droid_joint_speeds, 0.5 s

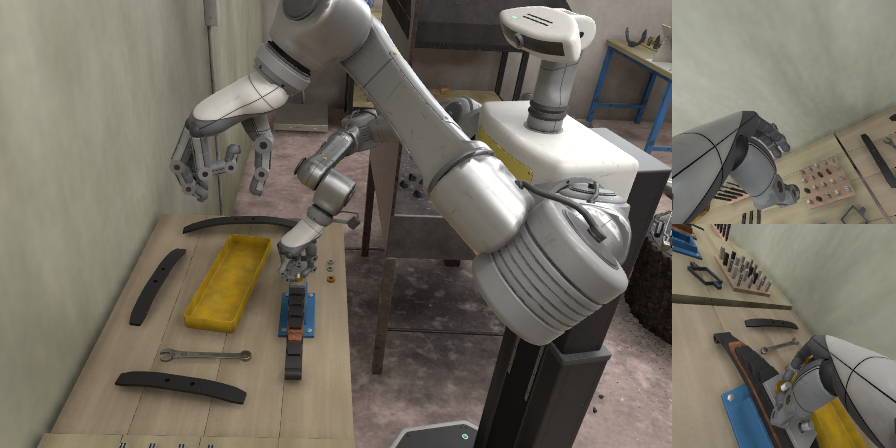R joints 29 65 -42 129 -138 65 -136, 468 -204 141, 0 0 -100, 93 37 0, 8, tips 17 35 122, 18 69 123, 7 48 69, -11 46 62. L joints 96 70 -51 111 85 -97 62, 621 234 623, 0 0 -100, -100 0 0, 49, tips 13 -18 134, 25 -83 135, 6 -83 135, -11 -44 71. Torso joints 814. Base. Camera 624 850 939, -19 -83 -52, -98 19 5

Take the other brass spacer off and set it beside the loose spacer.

[0.04, 0.03, 0.02, 0.03, 0.06, 0.03, 0.01, 1.00, 0.000, 0.000, 0.000, 0.001, -0.002, 0.000, 0.000, 0.000, 0.000, 0.000, 0.000, 0.000, 0.00, 0.00, 0.00, 0.00, 0.00, 0.00, 0.00, 0.53, 0.000, 0.000, 0.000, 0.000, 0.000, 0.000, 0.000, 0.000, 0.000, 0.000, 0.000, 0.000, 0.000, 0.000, 0.000, 0.000]
